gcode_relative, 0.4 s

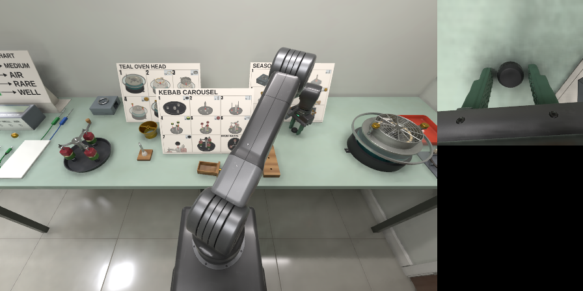R 606 -405 876, 0 0 -100, 88 47 0, 44. Base. Head 0 50. Camera -90 -2 1578, 64 0 -77, 0 -100 0

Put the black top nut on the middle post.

G91 G1 X0.0 Y0.0 Z0.0 A0.2 B0.1 C0.0 S26.3
